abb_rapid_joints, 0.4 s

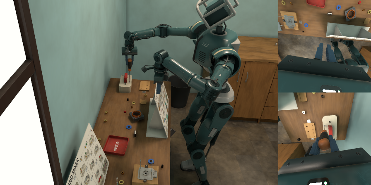R joints 73 42 -69 77 -105 97 124, 545 -280 234, -1 -1 -100, 100 -2 -1, 29. L joints 94 61 -76 106 -83 106 28, 428 298 372, 0 0 -100, -32 -95 0, 13. Torso joints 474. Base. Camera 684 1619 1275, -9 -82 -56, -99 10 2
T_ROB_R: MoveAbsJ [72.7,41.5,-68.8,77.1,-105.0,97.2,123.5], vmax, fine, tool0;
T_ROB_R: g_MoveTo 28.6;
T_ROB_L: MoveAbsJ [93.6,61.3,-75.9,106.3,-83.3,106.1,27.7], vmax, fine, tool0;
T_ROB_L: g_MoveTo 12.7;
Set_torso [474.0];
Set_base [0.0,0.0,0.0];

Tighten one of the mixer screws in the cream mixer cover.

T_ROB_R: MoveAbsJ [71.6,41.6,-66.7,78.1,-106.3,98.3,151.7], vmax, fine, tool0;
T_ROB_R: g_MoveTo 0.0;
T_ROB_L: MoveAbsJ [93.6,61.3,-75.8,106.3,-83.3,106.1,27.7], vmax, fine, tool0;
